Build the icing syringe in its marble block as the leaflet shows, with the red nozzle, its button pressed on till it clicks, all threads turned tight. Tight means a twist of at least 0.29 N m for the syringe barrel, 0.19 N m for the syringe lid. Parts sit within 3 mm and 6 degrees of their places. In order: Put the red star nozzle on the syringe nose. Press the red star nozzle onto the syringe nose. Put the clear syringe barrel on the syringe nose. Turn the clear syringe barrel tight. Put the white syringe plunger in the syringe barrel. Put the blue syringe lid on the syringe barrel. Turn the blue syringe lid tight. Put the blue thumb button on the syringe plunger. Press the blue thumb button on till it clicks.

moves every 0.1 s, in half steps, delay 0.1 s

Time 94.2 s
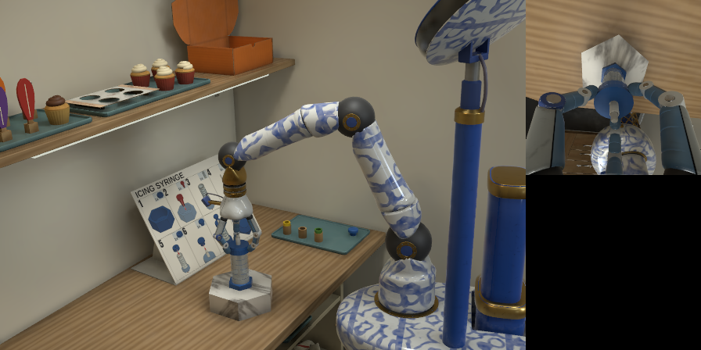C520 R476696639500600500583500556050t500467646i531514646m474519646e551606619

hold
R500498500500510500500i467490486m524478486
R500498500498516500500
R500500500498518500500
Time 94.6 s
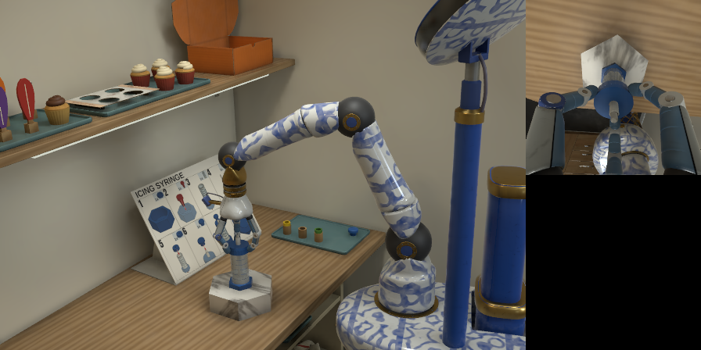C520 R476696639500600500585500552051t500467646i531514646m474519646e551606619

R500500500500518500500
Ri466491486m522476487
Ri464493486m520475487
hold
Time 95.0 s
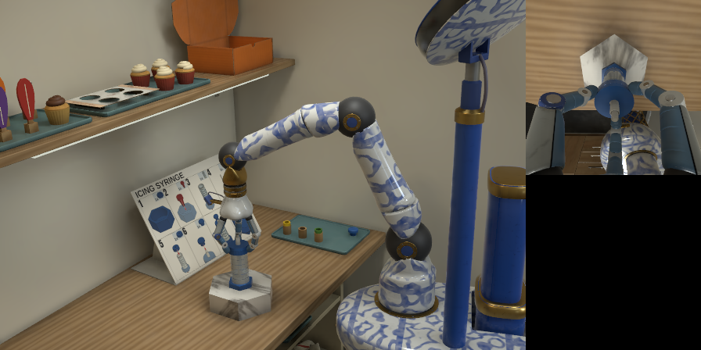C520 R476696638499600500588500547051t500467646i533514646m475520646e551605619

hold
Rt500511497i481494495m512489495
Rt500499500i500499500m501500500
Ri501500500m499500500
R500500502t500499500i500501500m498500500
R500500502498502498500t500499500i500502500m498500500
Rt500498500i501502500m498500500
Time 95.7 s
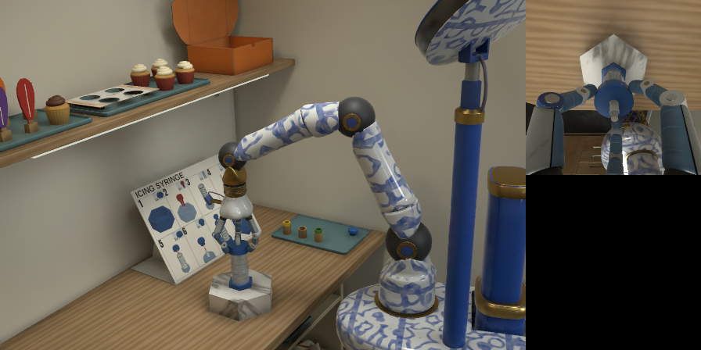C520 R476696639500600500589500546056t500464646i535514647m474522646e551606619

R500500500500500500500t500493500i504506500m491502500
Rt500492500i503506500m490501500
Rt500496500i502505500m492500500
Ri500503500m496499500
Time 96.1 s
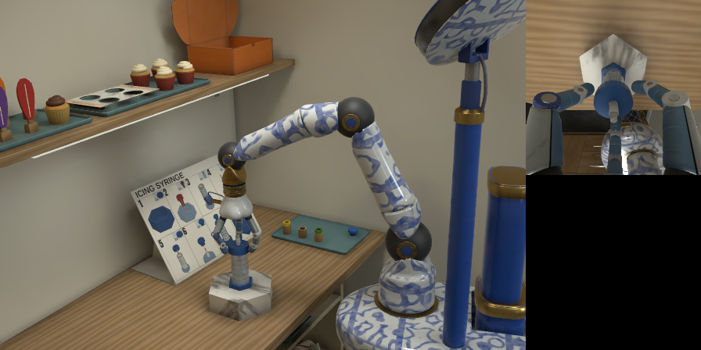C520 R476696639500600500589500546068t500457646i537519647m466523646e551606619

R500498500
R500484500
R500468500m500499500
R502450500
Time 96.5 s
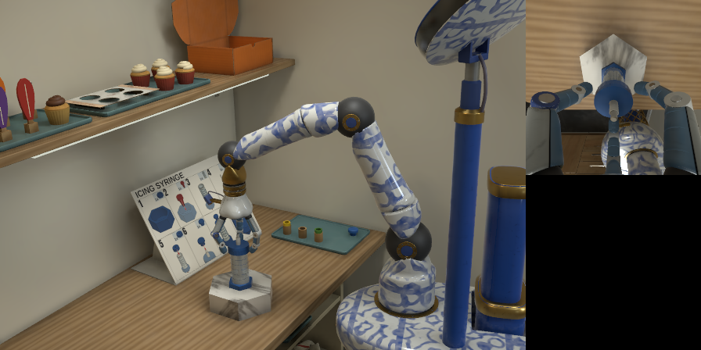C520 R476694639500600500589500546069t500458646i537521647m464522646e552605619

R505436505500498500500
R520428517504496503500
R535430532506492503500
R553448549507488505500
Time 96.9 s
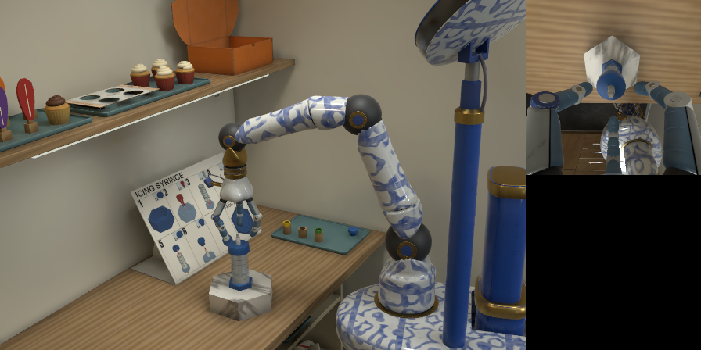C520 R479680641498600502588501548069t500458646i537521647m463521646e559603617

R567472563509486506500
R576496571511484506500
R579512573513484506500
R577526573513484506500
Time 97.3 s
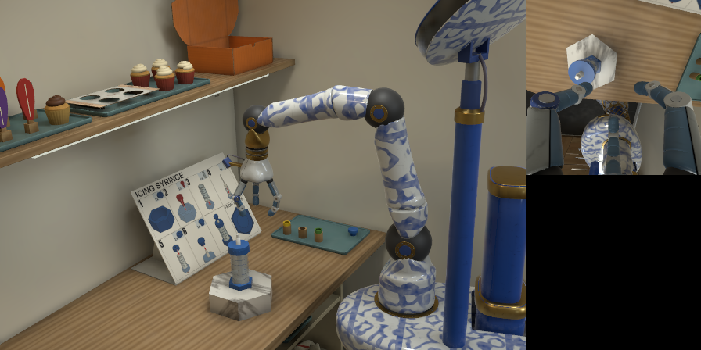C520 R493676655493599508582501558069t500458646i537521647m463521646e572599615

R579534575513484506500
R579538575515484506500
R581540576515484506500
R581540574515482505500
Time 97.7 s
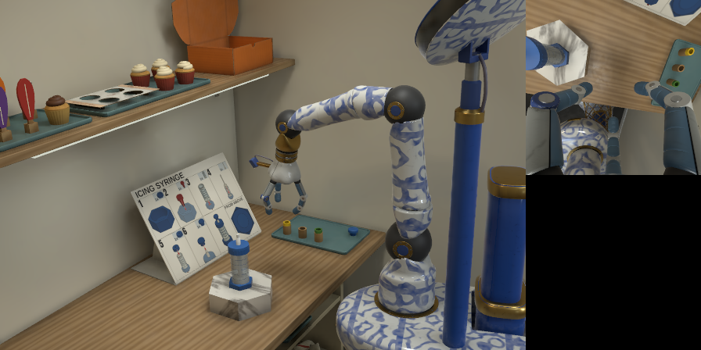C520 R510683672486597517574499567069t500458646i537521647m463521646e582599613

R579540573515484505500
R579540575515484505500
R579540575515484505500
R579542575517484505500
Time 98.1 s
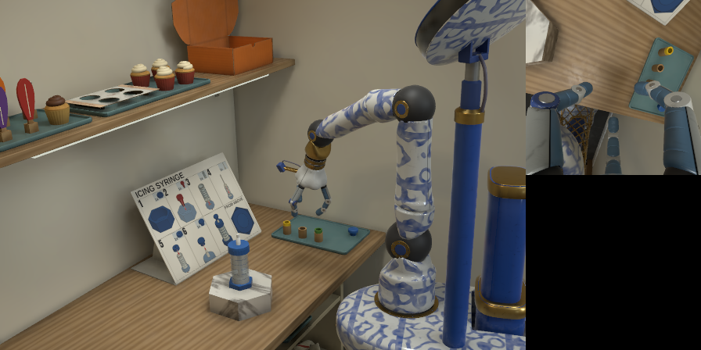C520 R527692689479595525565494576069t500458646i537521647m463521646e584599614

R579542575517484505500
R577540575518486503500
R577540577518486503500
R575540575518486503500
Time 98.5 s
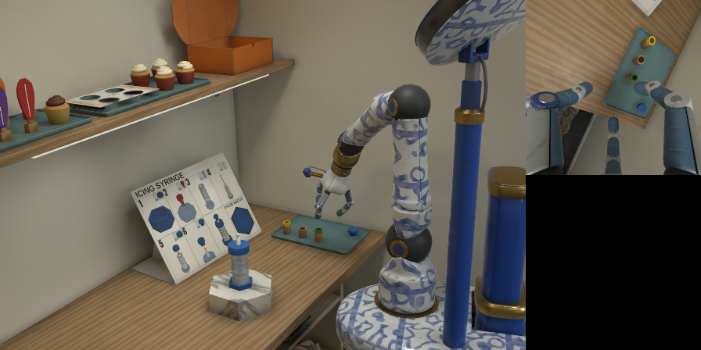C520 R544701706473590533556487582069t500458646i537521647m463521646e579599620

R573540575518486503500
R571542574518488503500e479520578
R566542571518488503500
R556542566516490501500
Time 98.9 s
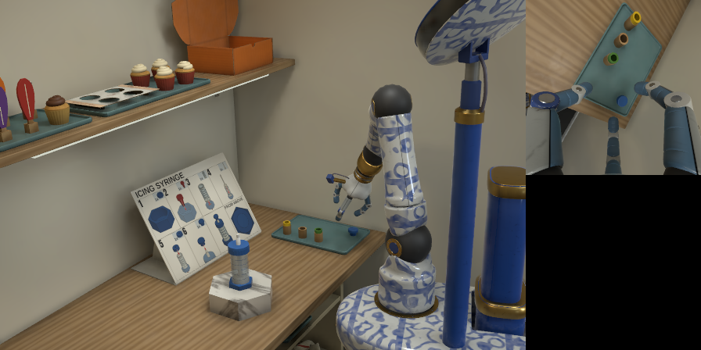C520 R560710721467586540548478585069t500458646i537521647m463521646e574604637

R541538557514492500500
R524532540510494502500
R508524524
R500514512
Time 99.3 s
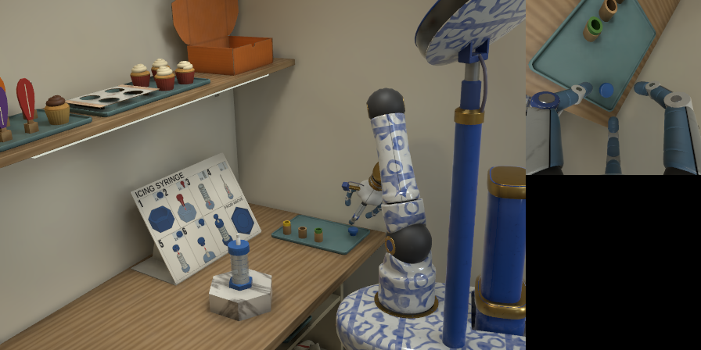C520 R568718732465582545543472586069t500458646i537521647m463521646e574609649

R499506508502500500500
hold
R498500502
R498500500
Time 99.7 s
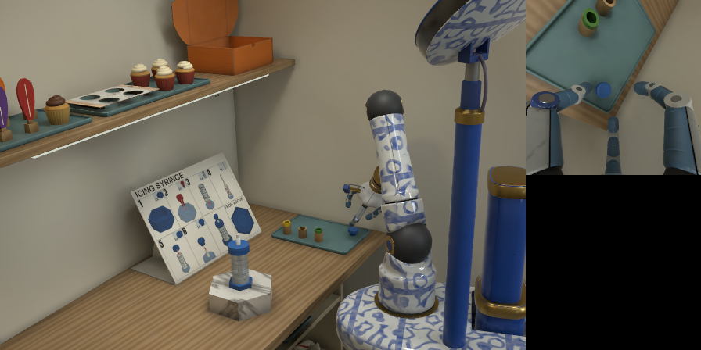C520 R568719733464582545543471586069t500458646i537521647m463521646e574609650

hold
hold
R495518505t500502500i498499500m502499500
R490536511t500504500i496498500m504498500
R487544516
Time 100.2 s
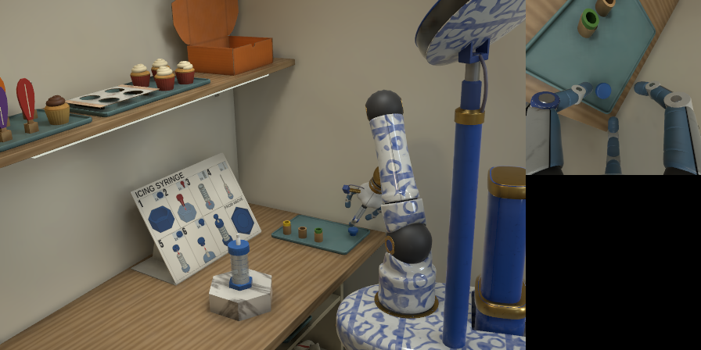C520 R567722734464582545543471586067t500459646i536521647m464521646e573611653

R487540518t500504500i496498500m504498500
R490532515t500501500i499500500m500499500
R492522509t500503500i495497499m504497499
R495512505t500501500i498499500m501499500
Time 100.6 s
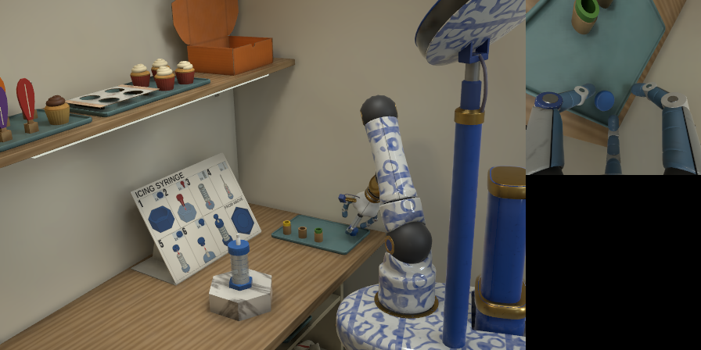C520 R564730737464582545543471586059t500462646i533519647m467519646e571616659

Rt500502500i497498500m503499500
Rt500505499i494496499m507497499
R500500500t500501500i499499500m501500500
Rt500504500i495497499m505497499
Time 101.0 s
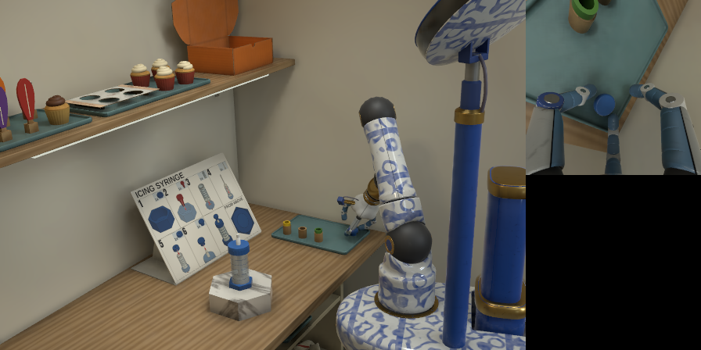C520 R564731737464582545543471586050t500466646i528516646m472517646e571616660

Rt500498501i503502501m497501501
Rt500503502m502498501
Rt500503501m502498501
Rt500505501i502501500m502499501
Rt500506500m503499501
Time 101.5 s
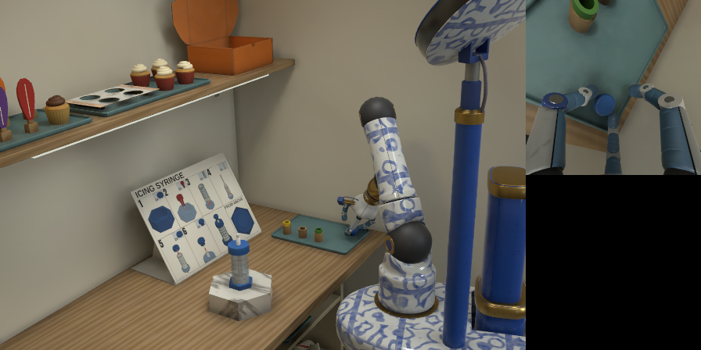C520 R564731738464582545543471586048t500469647i530517647m474515647e571616660

Rt500506499m503499501
hold
Rm503498500
Rm503498500
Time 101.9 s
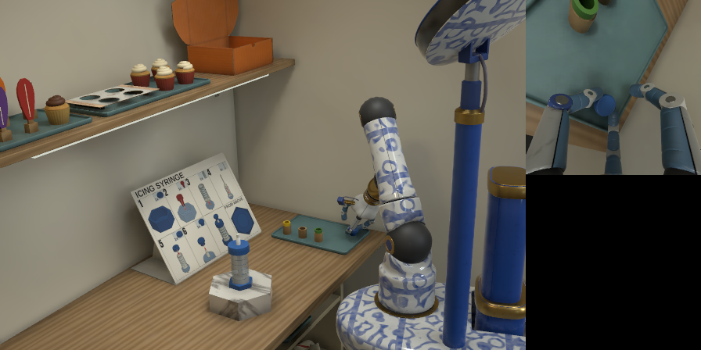C520 R564731738464582545543471586043t500474647i530518647m476514648e571616660

Rt500502500m503497500
Rt500503500
Rt500504500
Rt500504499
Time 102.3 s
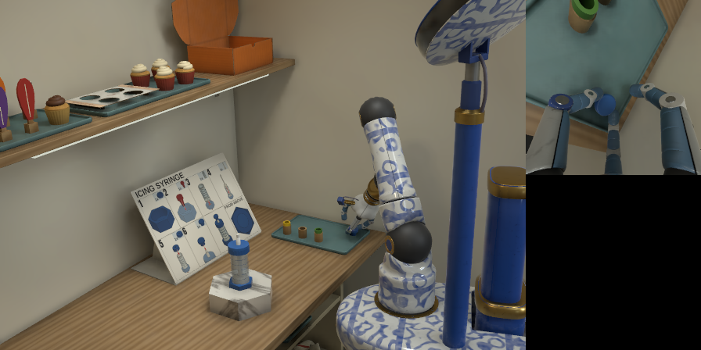C520 R564731738464582545543471586042t500475647i530518647m477514648e571616660

Rt500504498
R500498500
R497484495
R490468488500498500500
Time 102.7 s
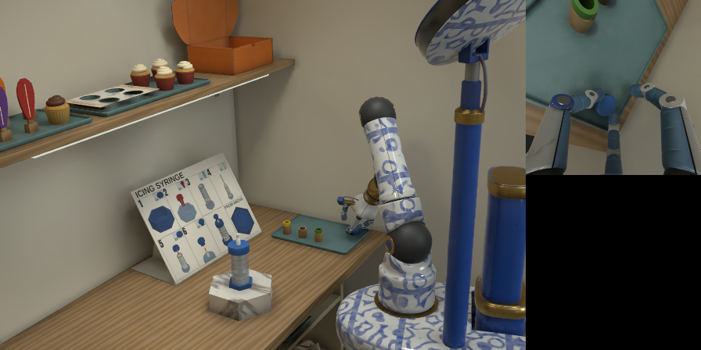C520 R564731737464582545543471586042t500476646i530518647m477515649e571615659

R474458470500494500500
R459454453498490498500
R445452439498488498500
R438452429498486500500
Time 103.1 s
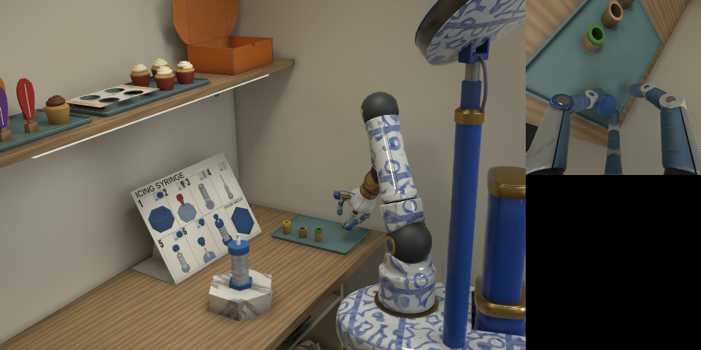C520 R557721730463582543538471588042t500477646i530518647m476515649e571608646

R433452422496484499500
R430452420496484499500
R428454418498484500500
R426454417498484500500
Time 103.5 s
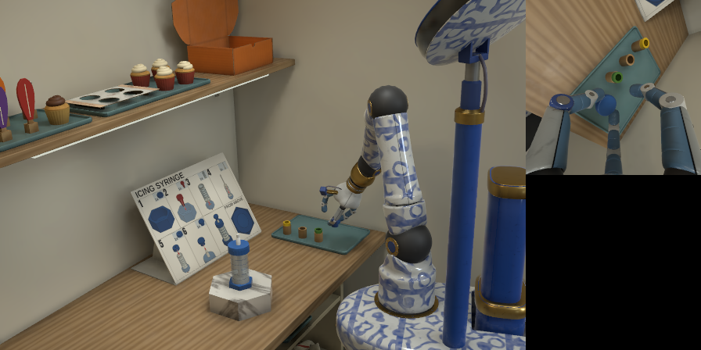C520 R543711713459583539528471592042t500477646i530518647m476515649e575601628

R425454415496482499500
R425452415496482499500
R426452415498482500500
R428452418498482500500
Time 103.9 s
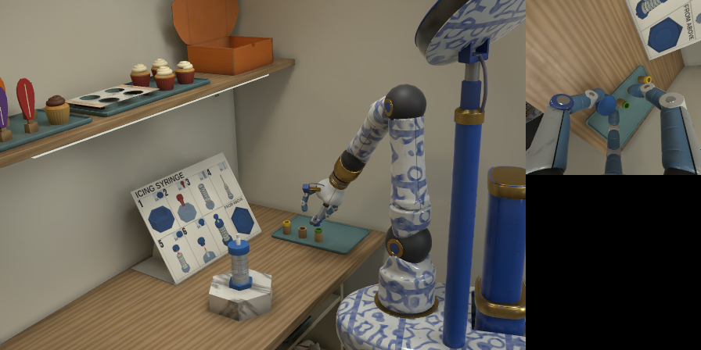C520 R527701695455583533517472595042t500477646i530518647m476515649e584599614

R426454417498482500500
R426454417498484500500
R426452415500484502500
R426452417500482502500
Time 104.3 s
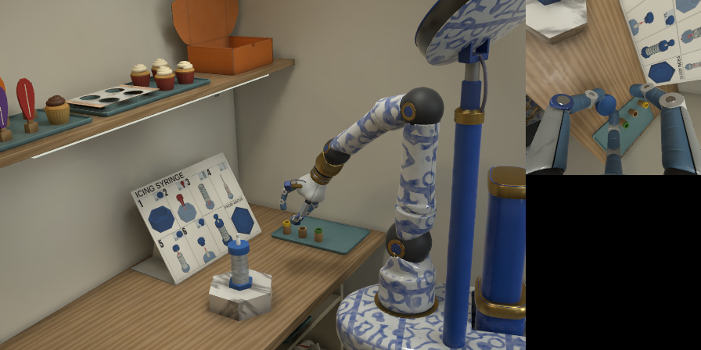C520 R511691677452583527505472596042t500477646i530518647m476515649e590599605

R426454417500482502500
R428456420500484502500
R430458420500484502500
R429462422499484504500
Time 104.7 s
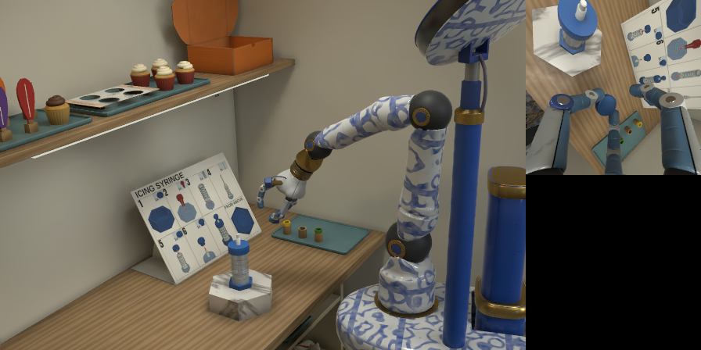C520 R495681658448583522494471596042t500477646i530518647m476515649e591600601

R436472431499484504500
R443480438500486502500
R461496455498490502500
R479508476
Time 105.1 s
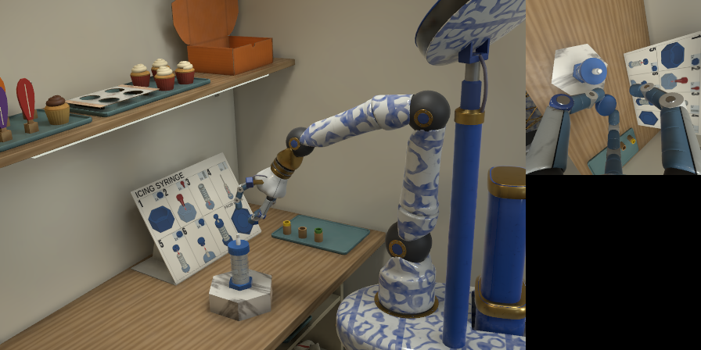C520 R483675644445582516484471594042t500477646i530518647m476515649e588599602

R491508491500498502500
R495504495
hold
R500502500
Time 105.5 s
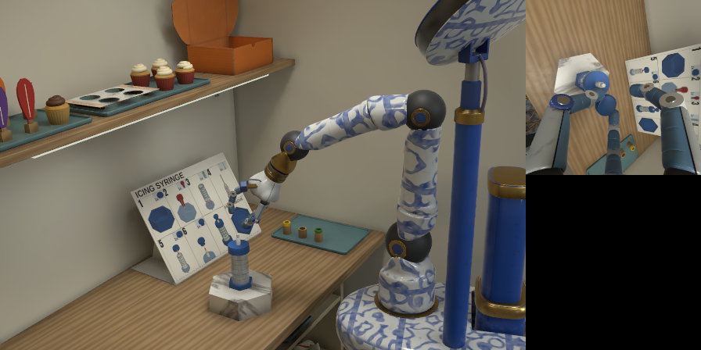C520 R481677641445582515483471594042t500477646i530518647m476515649e587599603

hold
hold
hold
R483500493504498501500
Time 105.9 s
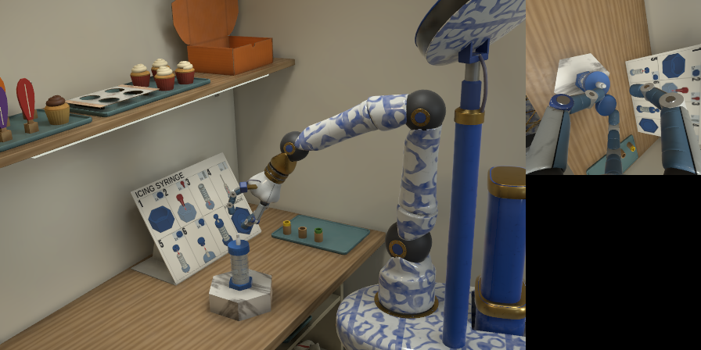C520 R481677641444582515483471594042t500477646i530518647m476515649e587599603

R467500489508500499500
R467506489509500497500
R477510492506500499500
R488514496
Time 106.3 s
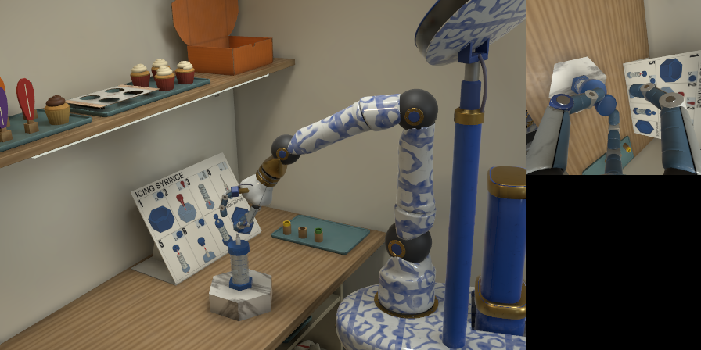C520 R475679639445581519483466593042t500477646i530518647m476515649e583599605

R496518499
R500520500
R500518500
R500510500
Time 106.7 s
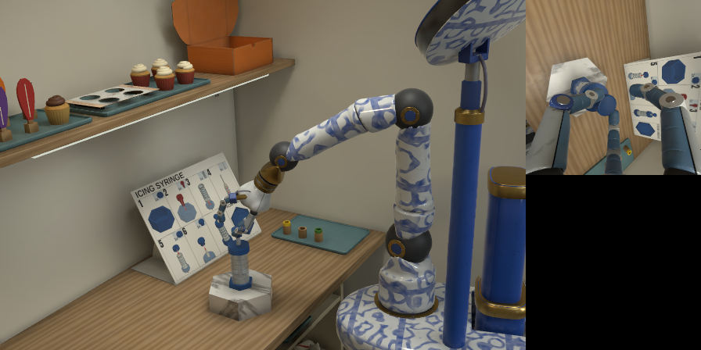C520 R474682639445581520483466592041t500477646i530518647m477515649e581599606

hold
R500502500
hold
Rt500499501m501497500
Rt500499500m500499500
R500502500500498500500m499500500
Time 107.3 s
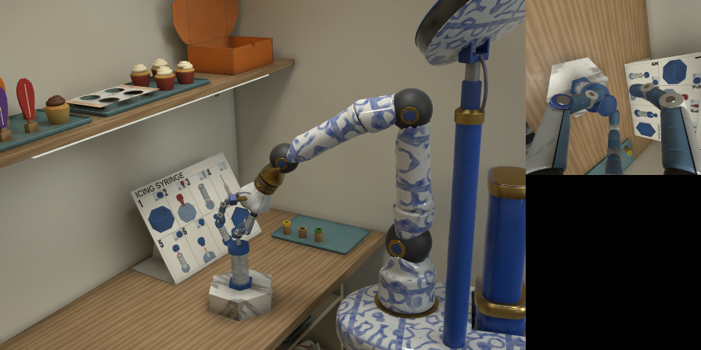C520 R474683639445581520483466592042t500476646i530518647m477515649e581599606

Rt500499500i501501500m499501500
R500500502500498500500t500498500i502501500m498501500
R500490502t500497500i503502500m497501500
R500478500t500496500i504502500m496502500
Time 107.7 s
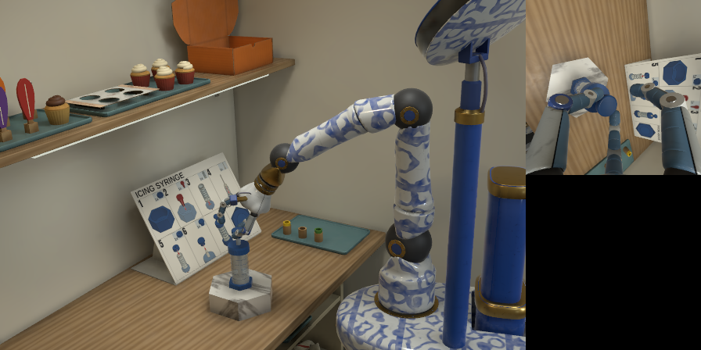C520 R474682639445581519482466592046t500474646i532518647m475516649e581599606

R500472500500502500500t500496500i502501500
R500472500t500496500i499500500m496501499
R500482500t500497500i497498500m498500498
Rt500498500i496498500m499499498
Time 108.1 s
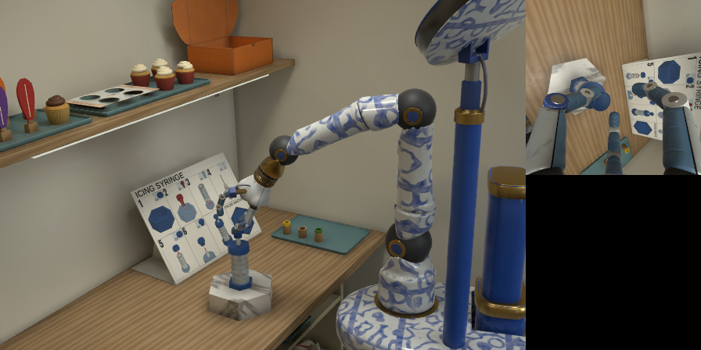C520 R474677639445581519482466592052t500469646i533519647m472518648e583599605

Ri496498500m500499499
Ri496498500
Rm501499500
hold
R500502500
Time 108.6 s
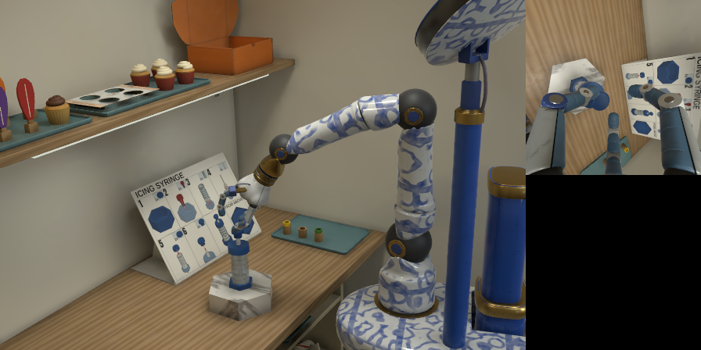C520 R474677639445581519482466592048t500468646i528516647m472517647e583599605

hold
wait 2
Rt500505500i495497500m505497500
R502500500t500511500i491494500m510494500
R504502501t500511500i490494500m511493500
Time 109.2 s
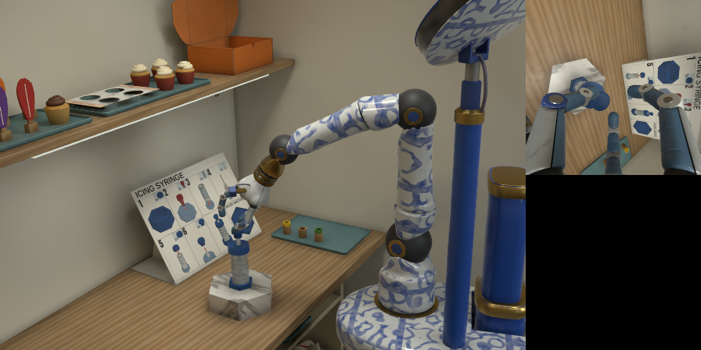C520 R474677639445581519482466592044t500471646i526515647m474515647e583599605

R504502501t500511500i489494500m511493500
R504500501t500512500i489494500m511494499
R504500501t500502499i496498498m505497498
Rt500510496i487492493m514492493
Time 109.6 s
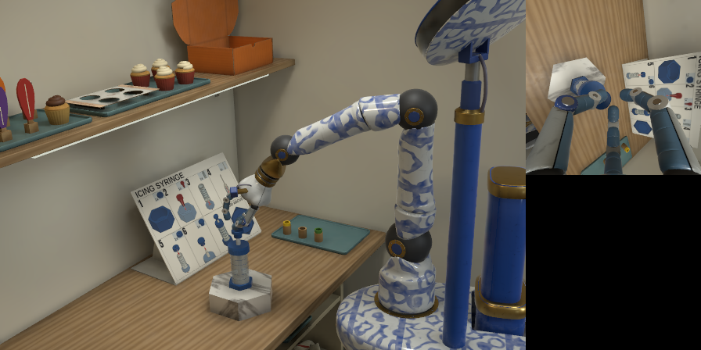C520 R475677639445581519482466592015t500485647i514508647m487508647e584599604

R502502500t500503500i497498500m502498500
R504502501t500507498i492495497m508496497
R504502501t500511494i486492491m513492491
R502506500t500498501i502501501m498501501
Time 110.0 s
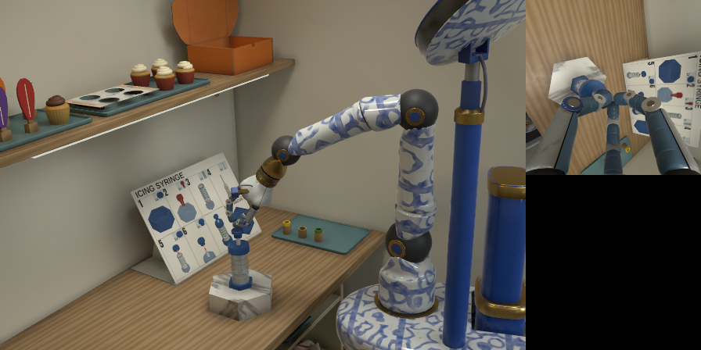C520 R476678639445581519482466592001t500491645i507504644m493504644e584599604

R500514500t500499501i501501501m500501501
R500516500t500497503i503503503m496503503
R500514500t500501500i498500500m502500500
R500512500t500507496i489494494m511494493
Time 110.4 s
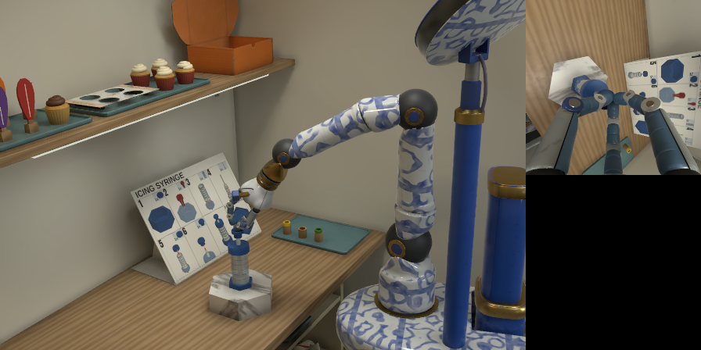C520 R476680639445581519482466592003t500491645i509505645m492505645e583599604

R500516502t500497502i501500501m498501501
R500518502t500495504
R502520502t500495503i500499500m499499500
Rt500499501i494496497m504496498
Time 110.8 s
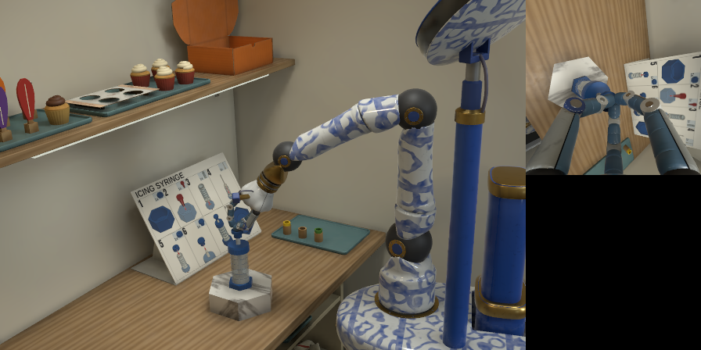C520 R476681638444580519483466592000t500495643i509506646m494506645e583599605

Rt500500501i491494495m506494497
Rt500499501m505494497
Ri493495496
R499514506i494496496
R499502506t500489504i502501499m495499501
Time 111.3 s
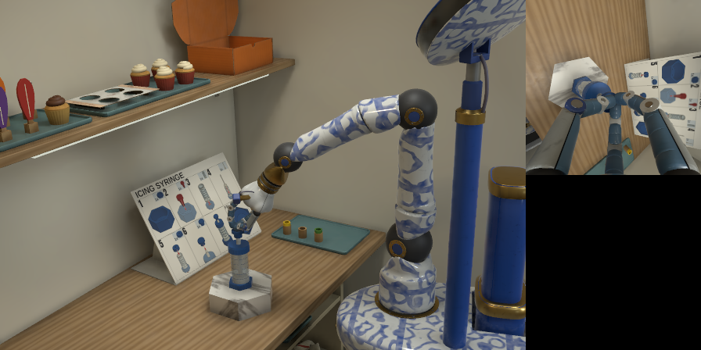C520 R476681638444580519483466592000t500496642i508505646m495506644e583599605

R499486504t500475505i518510501m480508503
R502470502t500466504i526515501m473514502
R506456499t500471502i527516502m473515502
R521446493t500480500m482510500
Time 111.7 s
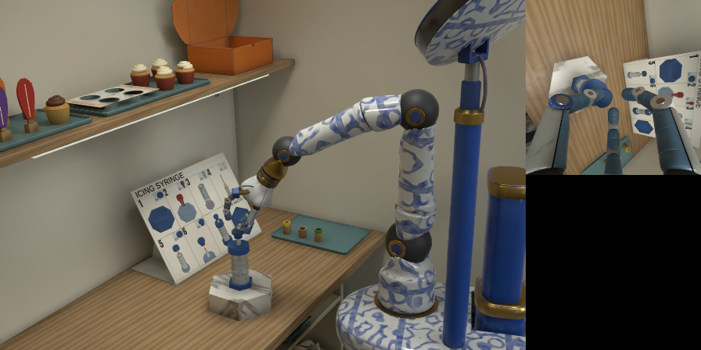C520 R476676639445581519483466592051t500465647i529516647m472516647e585599603

R538444488t500492500
R555454485t500497500
R564470482
R555484485
